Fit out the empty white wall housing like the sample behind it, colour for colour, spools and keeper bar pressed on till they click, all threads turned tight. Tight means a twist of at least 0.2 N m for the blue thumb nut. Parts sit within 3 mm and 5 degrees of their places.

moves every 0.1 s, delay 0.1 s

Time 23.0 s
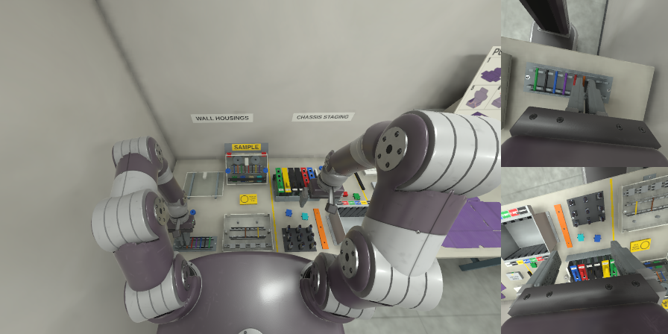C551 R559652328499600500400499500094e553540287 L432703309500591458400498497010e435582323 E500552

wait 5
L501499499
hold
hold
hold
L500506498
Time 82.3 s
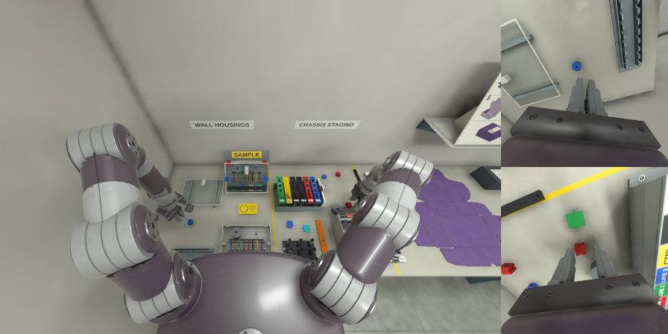C551 R624702355500600500488500401037e596592320 L426686329500600499453500412009e434563310 E500552

hold
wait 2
R498499499
hold
hold
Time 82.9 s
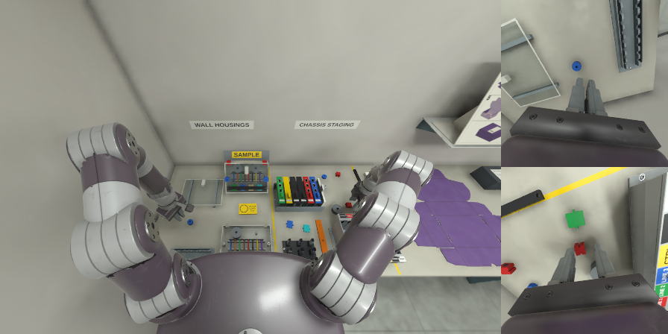C551 R624702355500600500488500401037e596592320 L426686330500600499453499412009e434563310 E500552

hold
R496508505501499500500
R493518510
R495521508
R498517503
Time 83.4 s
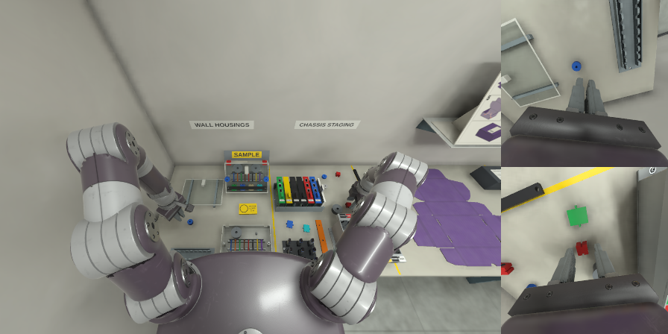C551 R622706357500600500488500401037e596596322 L426686330500600499453500412009e434563310 E500552

R499509499
hold
hold
R500499499500500500472
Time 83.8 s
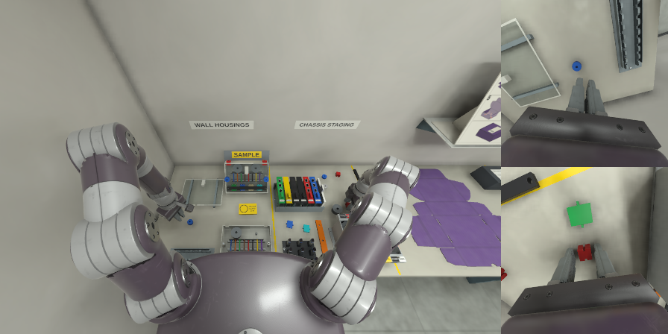C551 R622711358500600500489500401037e596600323 L426686329500600499453499412009e434563309 E500552

hold
hold
hold
hold
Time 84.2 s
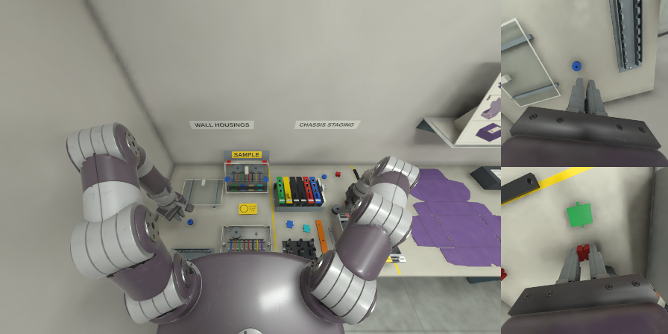C551 R622711358500600500489500401021e596601323 L426686329500600499453499412009e434563310 E500552

hold
R499493499
R498485499
R492473498
R483463496
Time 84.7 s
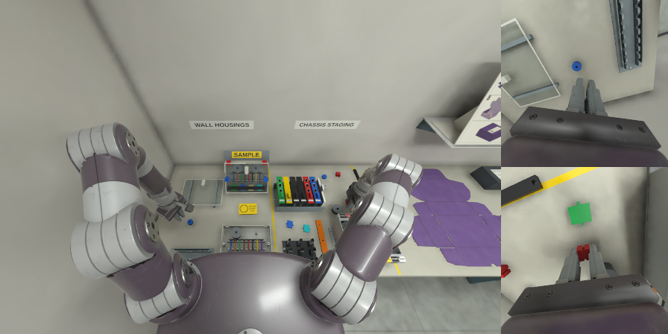C551 R621707358500600501489501401021e595598322 L426686329500600499453499412009e433563309 E500552

R470463494500499501500
R460468492
R455471492
R454472491499499501500
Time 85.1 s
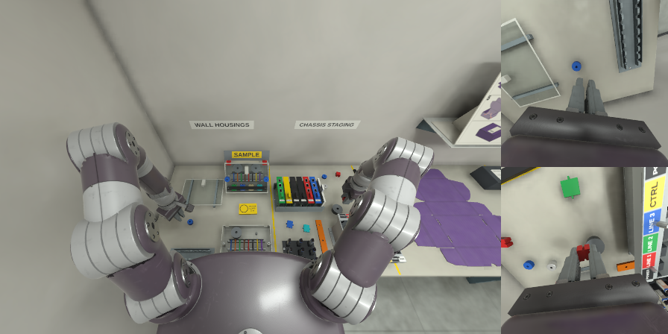C551 R608693355500600501489501401021e588581320 L426686330500600499453499412009e434563310 E500552

R454472491499498501500
R454472491
R454474490
R453478491500499501500
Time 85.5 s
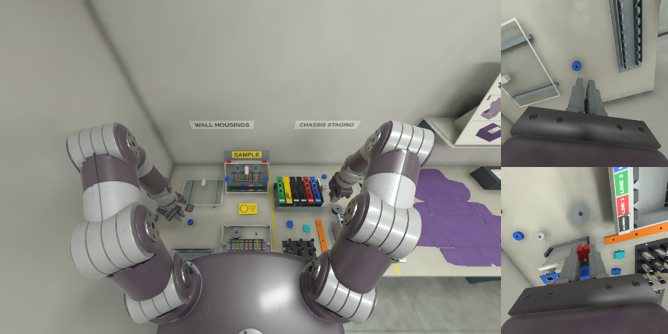C551 R589681351500600501491501400021e575567317 L426686330500600499453499412009e434563310 E500552

R450487491
R448495490499499501500
R447501490
R447505489500499501500
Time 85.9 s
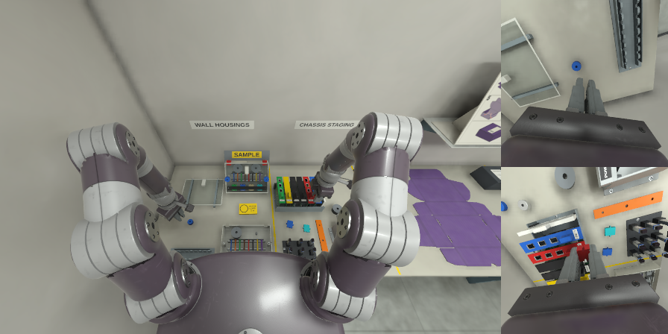C551 R567677347501600500492500400021e562559314 L426686330500600499453499412009e434563310 E500552

R447508490500498501500
R447510490
R448511489500499501500
R448511489
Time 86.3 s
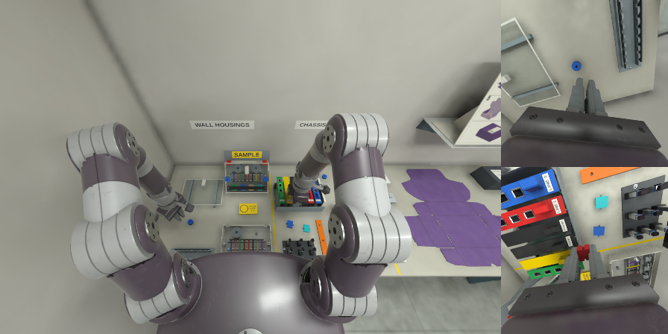C551 R545681343501600500494500400021e548559314 L426686330500600499453499412009e434563310 E500552

R449511490500499502500
R449512490500499502500
R448512489500499501500
R448512489500499501500
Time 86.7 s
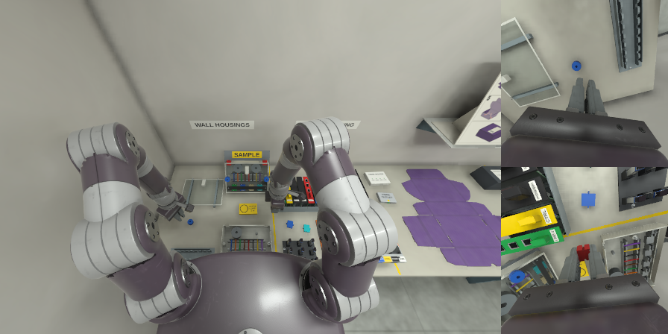C551 R523686338501600500496500400021e533563315 L426686330500600499453499412009e434563310 E500552

R448512489
R449512489500499501500
R449512489500498501500
R449512490
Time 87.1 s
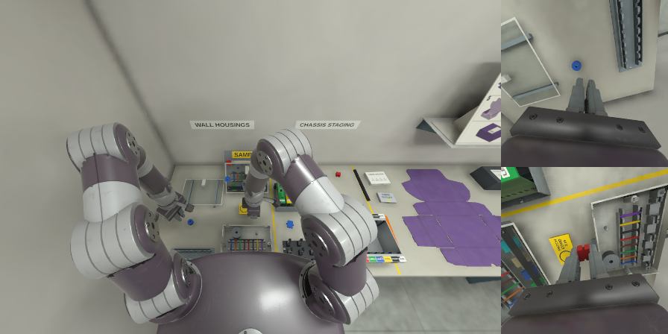C551 R501691333501600500497500400021e517568313 L427686330500600499453500412009e434563310 E500552

R449511490
R450511490500499501500
R459513491
R469513493
